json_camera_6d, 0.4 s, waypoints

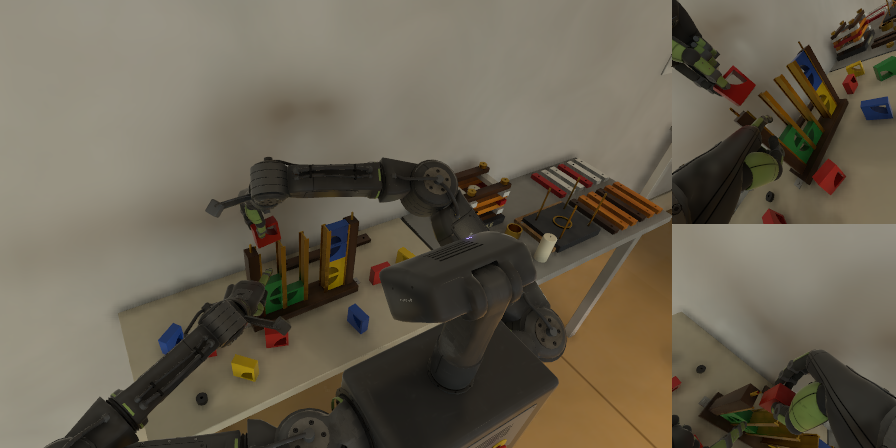R -171 9 984, 5 71 70, -49 -60 63, 18, tips 15 30 124, 24 63 126, 7 64 125, -10 43 56, -22 41 51. L -175 199 999, -2 56 83, -11 82 -56, 0, tips 27 -83 87, 27 -143 96, 5 -40 64, -10 -37 59, -21 -38 54. Base. Camera 1736, 5 -75 -66
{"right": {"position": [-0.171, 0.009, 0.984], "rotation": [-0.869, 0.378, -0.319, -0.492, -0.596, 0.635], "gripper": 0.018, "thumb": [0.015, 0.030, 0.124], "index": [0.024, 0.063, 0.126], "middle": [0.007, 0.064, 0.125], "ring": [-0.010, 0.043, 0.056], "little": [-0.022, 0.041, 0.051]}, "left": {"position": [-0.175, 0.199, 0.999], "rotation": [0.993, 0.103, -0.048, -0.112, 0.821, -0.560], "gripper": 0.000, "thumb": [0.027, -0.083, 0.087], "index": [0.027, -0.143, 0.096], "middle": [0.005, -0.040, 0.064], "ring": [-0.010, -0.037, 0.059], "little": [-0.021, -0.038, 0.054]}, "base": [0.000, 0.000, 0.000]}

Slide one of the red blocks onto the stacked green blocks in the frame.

{"right": {"position": [-0.169, 0.021, 0.996], "rotation": [-0.874, 0.371, -0.313, -0.484, -0.607, 0.630], "gripper": 0.004, "thumb": [0.018, 0.055, 0.115], "index": [0.022, 0.049, 0.121], "middle": [0.005, 0.052, 0.120], "ring": [-0.011, 0.044, 0.055], "little": [-0.021, 0.041, 0.051]}, "left": {"position": [-0.175, 0.183, 1.018], "rotation": [0.993, 0.104, -0.047, -0.113, 0.820, -0.561], "gripper": 0.000, "thumb": [0.027, -0.083, 0.087], "index": [0.027, -0.143, 0.096], "middle": [0.005, -0.040, 0.064], "ring": [-0.010, -0.037, 0.058], "little": [-0.021, -0.038, 0.055]}, "base": [0.000, 0.000, 0.000]}
